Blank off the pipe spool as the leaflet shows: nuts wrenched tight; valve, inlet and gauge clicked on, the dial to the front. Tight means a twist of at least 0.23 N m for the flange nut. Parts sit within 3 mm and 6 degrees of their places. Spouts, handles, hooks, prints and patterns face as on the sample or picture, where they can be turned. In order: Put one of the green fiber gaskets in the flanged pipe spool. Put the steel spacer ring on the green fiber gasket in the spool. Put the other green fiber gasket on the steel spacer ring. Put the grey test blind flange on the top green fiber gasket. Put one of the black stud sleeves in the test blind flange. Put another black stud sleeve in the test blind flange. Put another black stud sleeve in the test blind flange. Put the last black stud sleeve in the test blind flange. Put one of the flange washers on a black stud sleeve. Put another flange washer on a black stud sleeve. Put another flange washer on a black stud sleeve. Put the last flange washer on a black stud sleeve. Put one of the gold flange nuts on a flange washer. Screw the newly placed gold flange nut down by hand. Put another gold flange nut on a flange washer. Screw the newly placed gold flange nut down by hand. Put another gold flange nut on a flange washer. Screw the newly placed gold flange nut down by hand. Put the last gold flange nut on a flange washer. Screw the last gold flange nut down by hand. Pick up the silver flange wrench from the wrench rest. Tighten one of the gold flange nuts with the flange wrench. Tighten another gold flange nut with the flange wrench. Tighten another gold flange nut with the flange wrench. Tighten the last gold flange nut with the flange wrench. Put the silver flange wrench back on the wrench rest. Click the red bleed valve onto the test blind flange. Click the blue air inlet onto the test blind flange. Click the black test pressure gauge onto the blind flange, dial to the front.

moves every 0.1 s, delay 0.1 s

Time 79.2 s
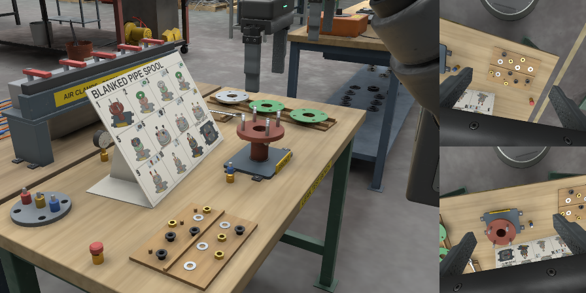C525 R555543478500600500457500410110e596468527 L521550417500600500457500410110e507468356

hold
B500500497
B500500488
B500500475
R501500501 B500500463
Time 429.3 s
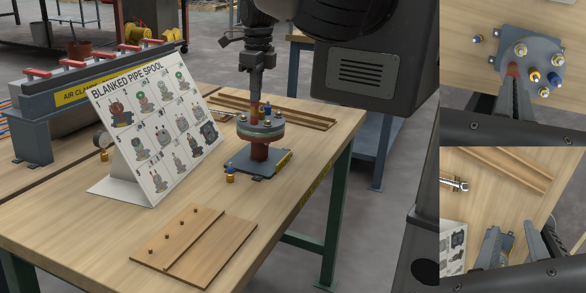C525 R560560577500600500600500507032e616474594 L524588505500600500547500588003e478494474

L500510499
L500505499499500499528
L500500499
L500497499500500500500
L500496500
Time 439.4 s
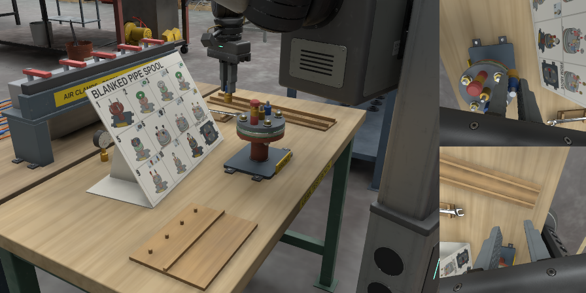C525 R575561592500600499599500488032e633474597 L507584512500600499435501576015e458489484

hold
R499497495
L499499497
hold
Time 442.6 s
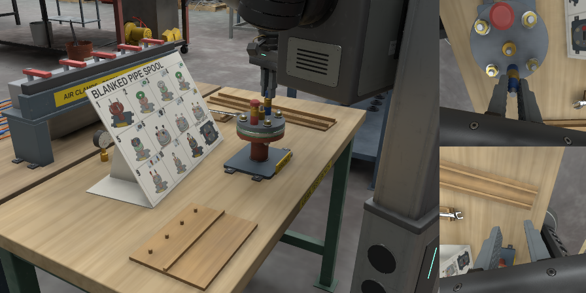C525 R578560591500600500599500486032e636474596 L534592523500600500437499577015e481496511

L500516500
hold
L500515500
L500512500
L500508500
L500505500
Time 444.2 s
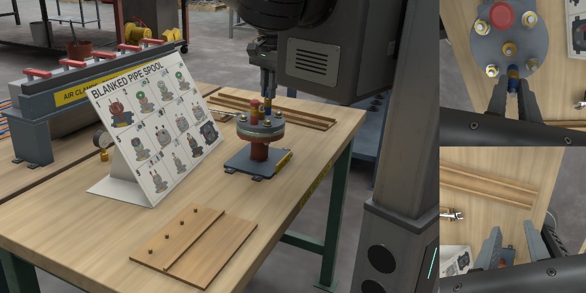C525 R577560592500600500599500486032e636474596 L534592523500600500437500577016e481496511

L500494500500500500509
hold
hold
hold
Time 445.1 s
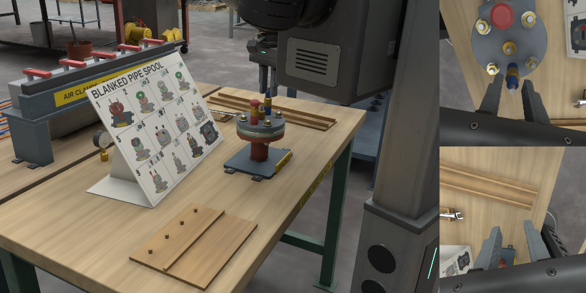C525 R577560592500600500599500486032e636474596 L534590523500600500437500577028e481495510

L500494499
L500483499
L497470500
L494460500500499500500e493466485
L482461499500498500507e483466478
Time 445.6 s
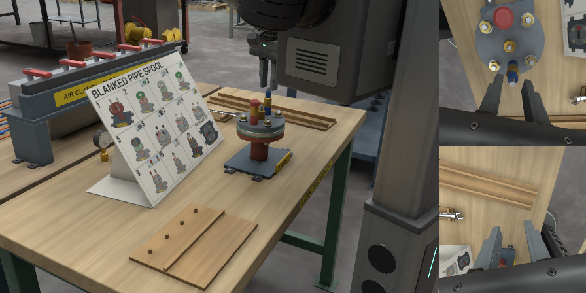C525 R577560592500600500599500486032e636474596 L534584523500600500437500578028e480490508

L467468498500497500500
L453479498500495500500
L444488498500494500500
L441494497500494500500
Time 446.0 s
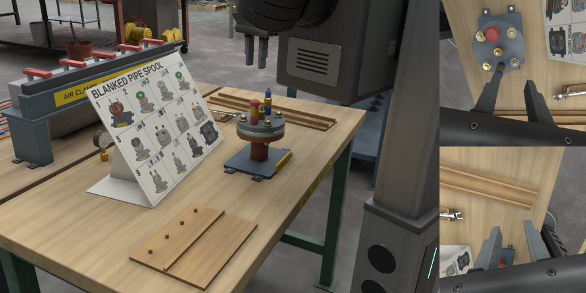C525 R578560592500600500599500486032e636474596 L522570522500600500433500575035e470479497

L442494497500494500500e466492462
L443494497500494500500e474487462
L443494498500494500500e476490463
L443494498500494500500
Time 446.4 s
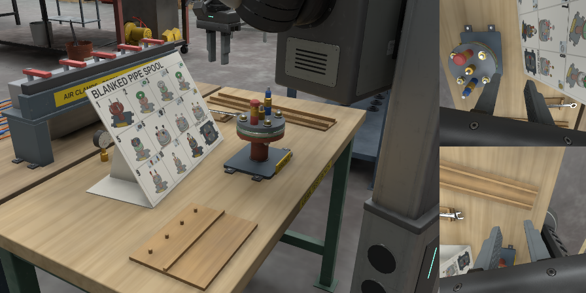C525 R577560592500600500599500486032e636474596 L498568521501600500427500568035e456476481

L441494498500494501500
L441494498500494501500
L442495497500494501500
L443494497500494500500
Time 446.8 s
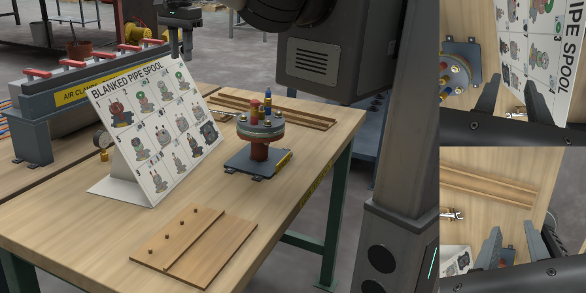C525 R577560592500600500599500486032e636474596 L474565519500600500422500562035e447476467

L442494498500494500500e491500481
L443495498500494501500
L442496498500494501500
L443501498500494501500
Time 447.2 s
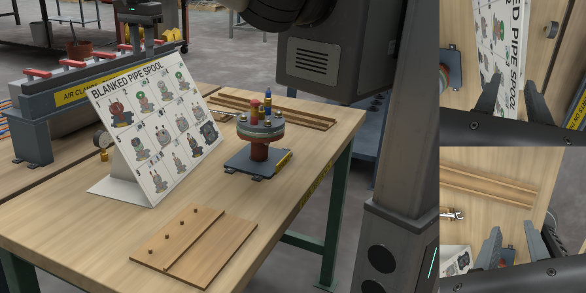C525 R577560592500600500599500486032e636473597 L450563518501600500416501555035e442477459

L444509498500494501500
L452518498500494501500
L464525499
L477531500500498501500
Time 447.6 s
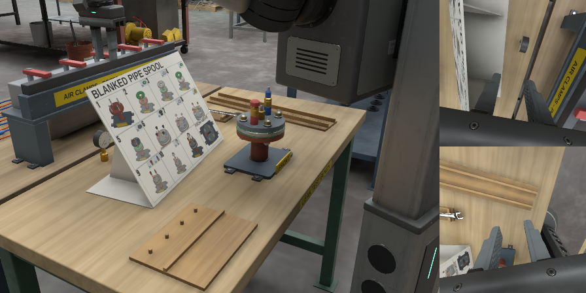C525 R577560592500600500599500486032e636473597 L427566516501600500412501548035e440481458

L485535500500498501500
L492536500
L496538500
L499538500
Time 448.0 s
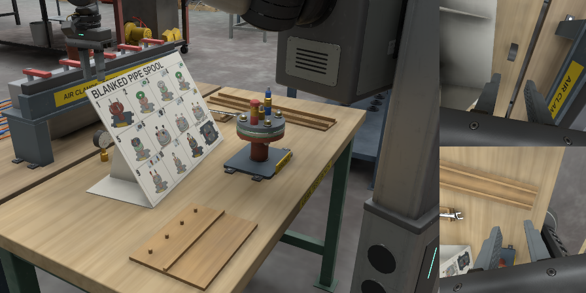C525 R577560592500600500599500486032e636473597 L420580516500600500411501545035e437491460

L500538500
L500537500
L500537501
L501535500
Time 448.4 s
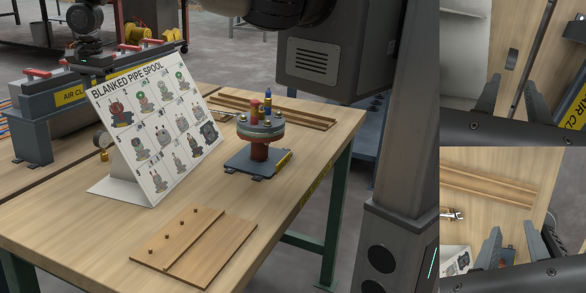C525 R577560592500600500599500486032e636473597 L420596516500600500411500545035e436501462

L501532500
L500522500
L500510500
hold
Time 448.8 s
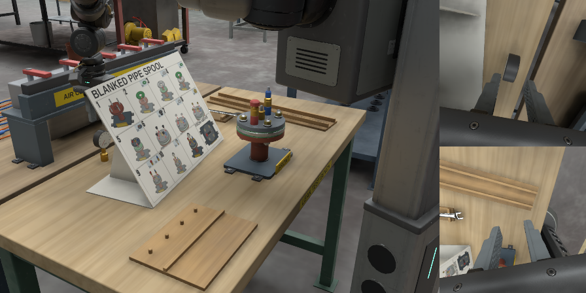C525 R577560592500600500599500486032e636473596 L420609516500600500411500545035e435510464

L501499500
hold
L500502499
L501509498500503500500
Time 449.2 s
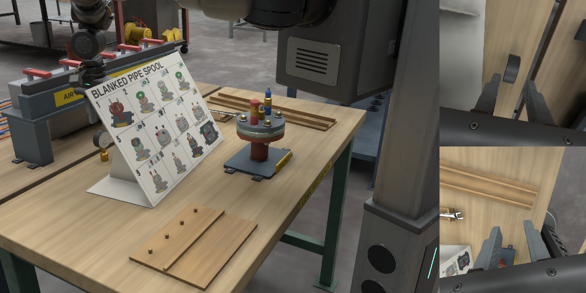C525 R577560592500600500599500486032e636473597 L420609516500600500411500545035e435510464

L502518497500505500500
L502529497500504500500
L501538498
L500541500e503534506
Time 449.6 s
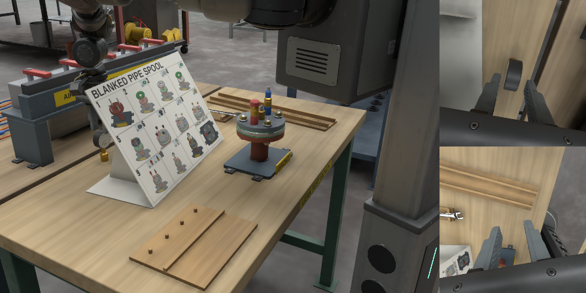C525 R577560592500600500599500486032e636473597 L420616515500600500413500549035e435514464

L500539500
L500531500
L500521500
L501510500
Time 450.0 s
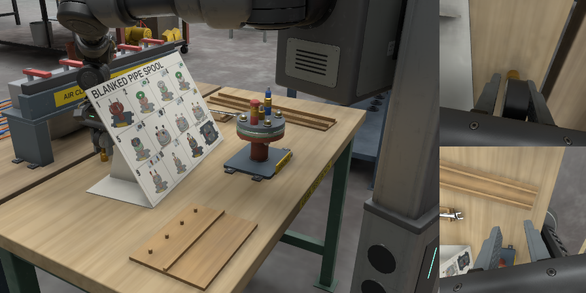C525 R577560592500600500599500486032e636474596 L420632515500600500413500550035e437527467

hold
L500500500
hold
L500500499500500500465
hold
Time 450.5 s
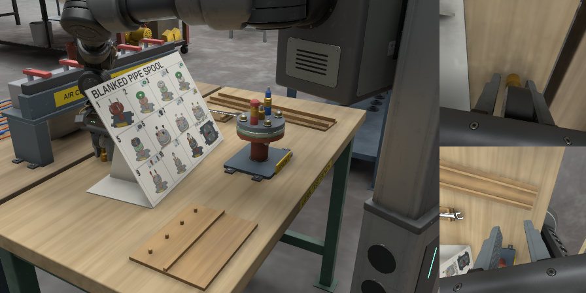C525 R577560592500600500599500486032e636474596 L421634515500600500413500550035e438529467

hold
hold
hold
hold
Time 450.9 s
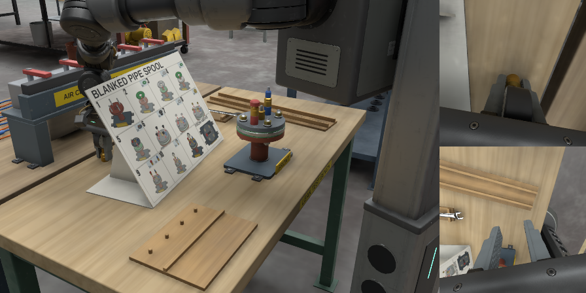C525 R577560592500600500599500486032e636474596 L421634515500600500413500550020e438529467

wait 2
L500488500
L500475500
L500463501
L500456500
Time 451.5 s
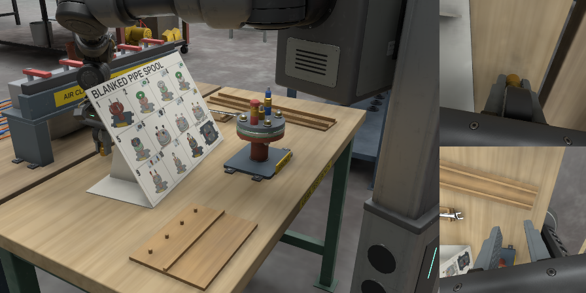C525 R577560592500600500599500486032e636474596 L421628515500600500413500550020e437526466

L500452500
L500452500
L500453500e499467494
L501453500
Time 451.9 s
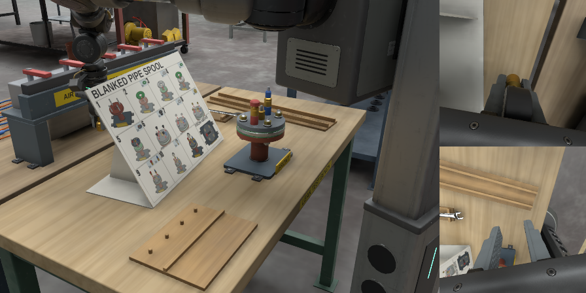C525 R577560592500600500599500486032e636474596 L420609515500600500413500550020e434514462

L502453500
L504453500
L508454499
L513455500e504471494
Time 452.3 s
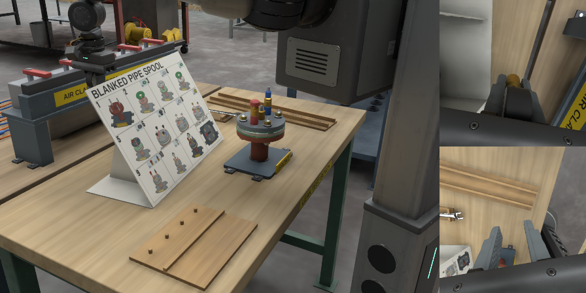C525 R577560592500600500599500486032e636474596 L422589515500600500413500550020e435501459

L518458499e507466495
L524460500e509464496
L533463499e511464496
L541466498e511469496
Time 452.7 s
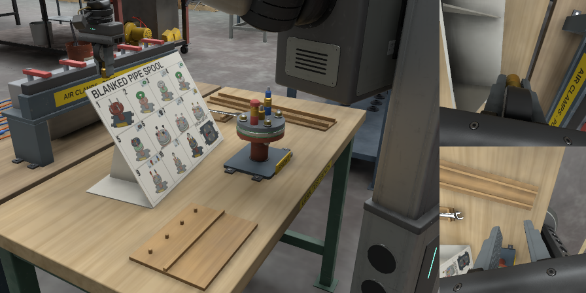C525 R577560592500600500599500486032e636474596 L430572515499600500413499550020e437488456

L549472498e510475498
L553479498e512475502
L556487498e513478506
L557492499e512485510
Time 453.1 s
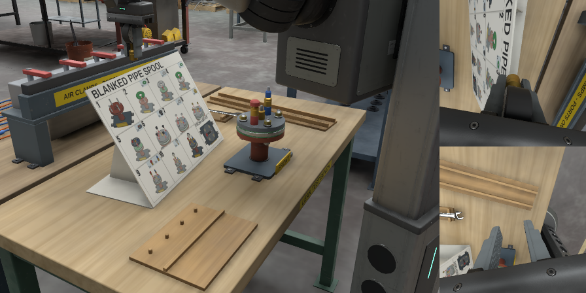C525 R577560592500600500599500486032e636473596 L450562514499600500413499550020e442476456

L558495499e511491514
L557497499e512493517
L558497499e514493521
L559497499e517492524
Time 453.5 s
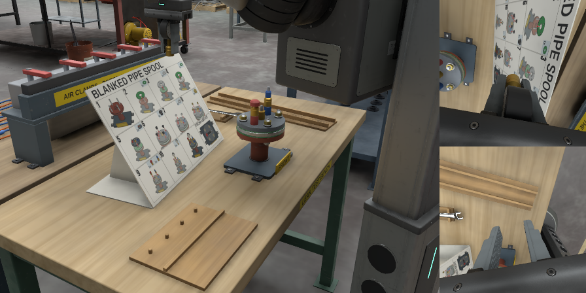C525 R577560592500600500599500486032e636474596 L473560514499600500413499549020e447471461

L559497499e521491527
L559497499e524491528
L558497499e527491529
L559497499e529494531
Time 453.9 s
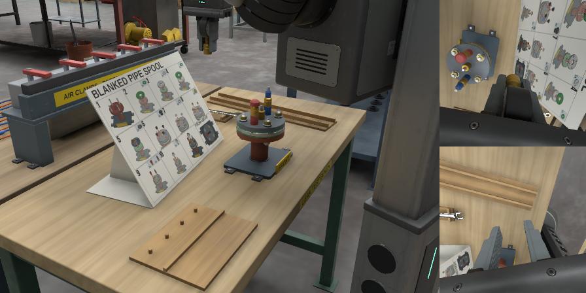C525 R577560592500600500599500486032e636474596 L497559514499600500413499549020e455467472

L558500498e530500534
L556504498e532502535
L545511499
L533518499
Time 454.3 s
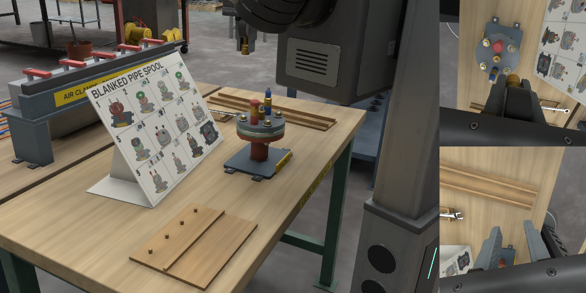C525 R577560592500600500599500486032e636474596 L520559514499600500413499550020e468465486

L522523499
L513525499
L506526499
L503527500
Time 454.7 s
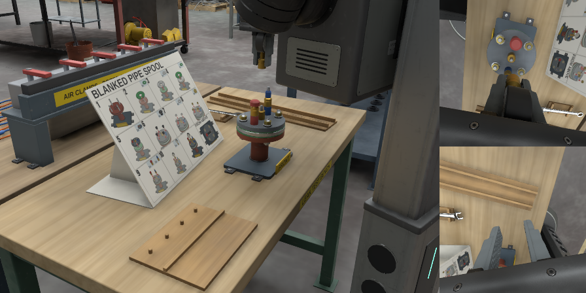C525 R577560592500600500599500486032e636474596 L529569514500600500413500550020e476471497

L501527500
L500527500
L500527500e502521511
L500527499e502520510
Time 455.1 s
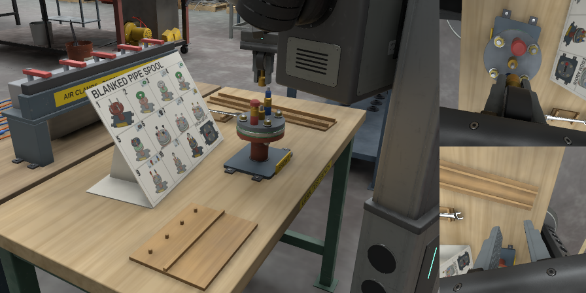C525 R577560592500600500599500486032e636474596 L529581514500600500413500550020e476481503

L500525499e502520509
L500521499e500518507
L500512500
L500505500
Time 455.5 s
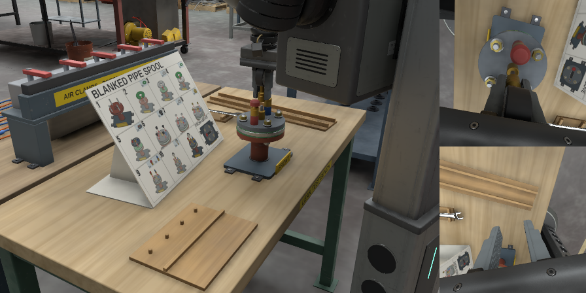C525 R577560592500600500599500486032e636474596 L529591514500600500413500550020e477489507

hold
hold
hold
L500502500
L500506499
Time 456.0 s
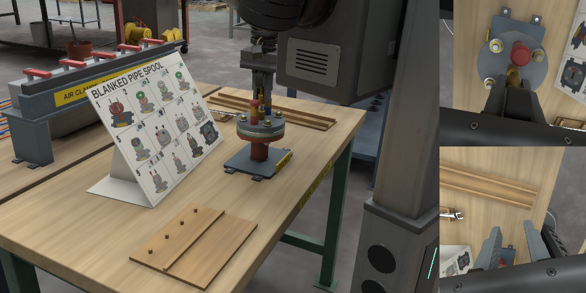C525 R577560592500600500599500486032e636474596 L529591514500600500413500550020e477491507

L500510499
L500512499
L500513500
L500513500
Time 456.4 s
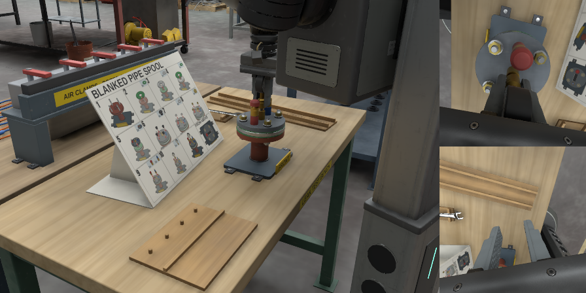C525 R577560592500600500599500486032e636474596 L529595514500600500413500550020e477494508

L500511499
L500513499
L500515499
L500515499
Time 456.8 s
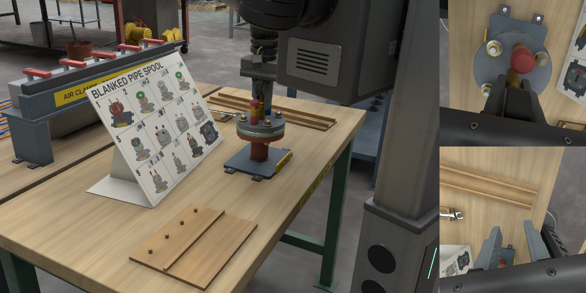C525 R578560591500600500599500486032e636474596 L529597514500600501413500550021e477496509

hold
hold
L500511499
L500508499
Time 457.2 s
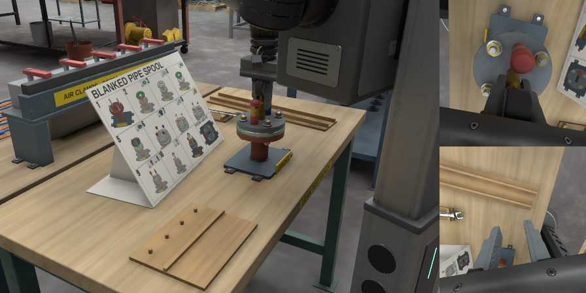C525 R578560591500600500599500486032e636474597 L529597514500600500413500549021e477496509

L500504499
L500501499
L500500499
hold
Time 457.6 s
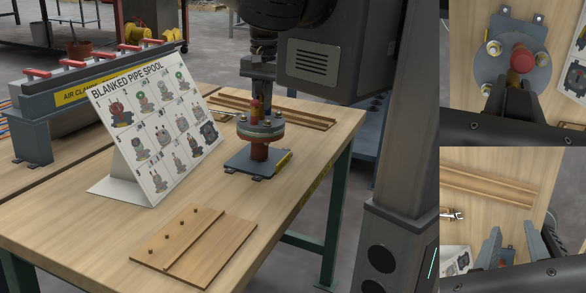C525 R577560592500600500599500486032e636474596 L529597514500600500413500550020e477496509

hold
L500500499500500500509
hold
L500498499
L500496499
L500495499
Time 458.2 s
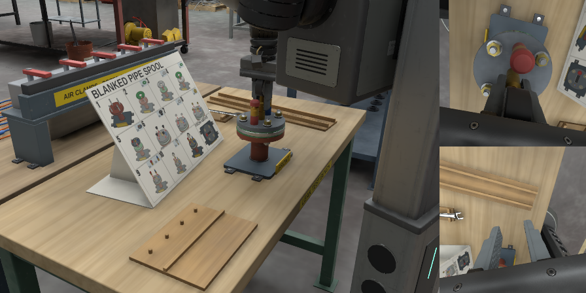C525 R577560592500600500599500486032e636474596 L529597514500600500413500550021e477496509

L500493499
hold
hold
hold
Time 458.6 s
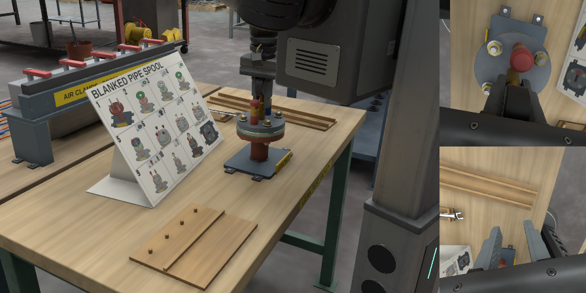C525 R577560592500600500599500486032e636474596 L529595514500600500413500550021e477495508

L500498500
hold
L500499500500500500512
hold
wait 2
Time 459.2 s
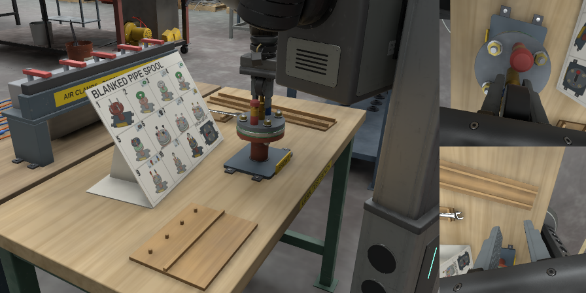C525 R577560592500600500599500486032e636474596 L529595514500600500413500550032e477495508

L500494500
L500484500
L500473499e499472491
L500464499
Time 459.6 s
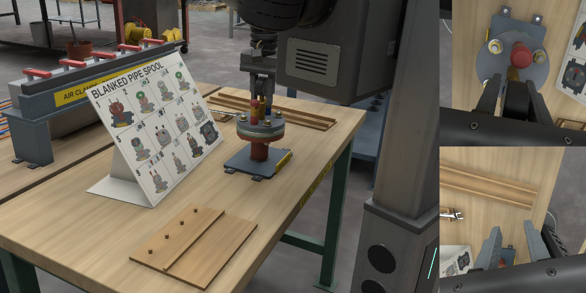C525 R577560592500600500599500486032e636474596 L529592514500600500413500550033e477492507

L500458500
L500457503
L498465513499500500540
L495476529499500500540
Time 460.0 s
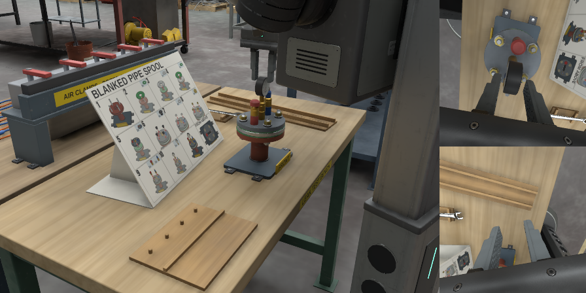C525 R577560592500600500599500486032e636474596 L529576514500600500413500550033e476478501

L493486543500500500540
L492492550500500500537e509498505
L492494553e514499508
L492493553
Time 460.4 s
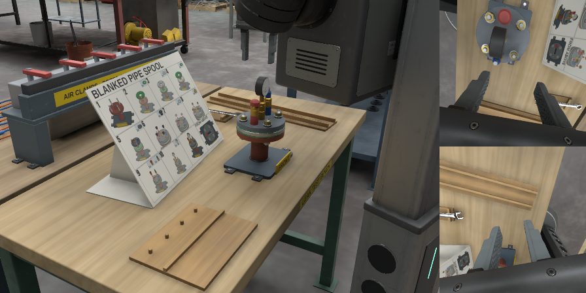C525 R577560592500600500599500486032e636474596 L526568530500600499413501550072e478474500

L493494546
L494495536
L496497522
L498499509
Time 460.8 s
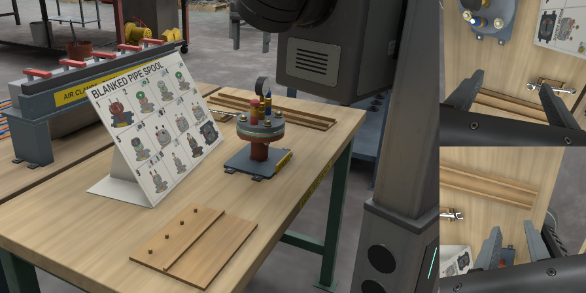C525 R577560592500600500599500486032e636474596 L523566549500600499413501550080e485475504

hold
hold
hold
hold
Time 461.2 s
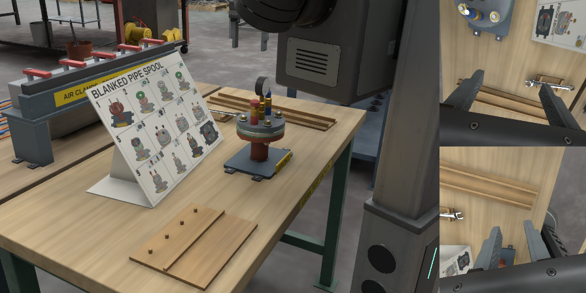C525 R577560592500600500599500486032e636474596 L522566551500600499413500550080e486475505

hold
hold
hold
hold
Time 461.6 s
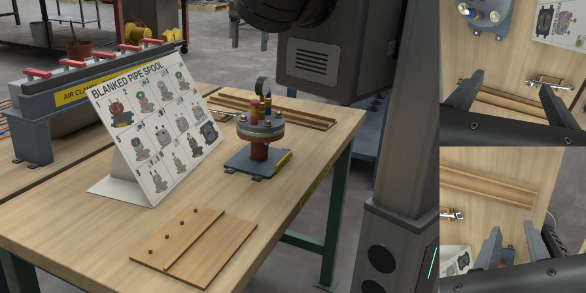C525 R577560592500600500599500486032e636474596 L522566551500600500413500550080e486475505

hold
hold
hold
hold
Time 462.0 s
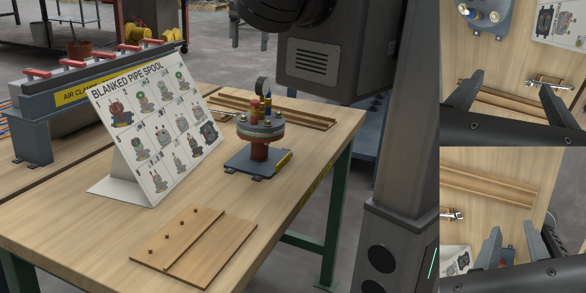C525 R577560592500600500599500486032e636474596 L522566551500600500413500550080e486475505

done
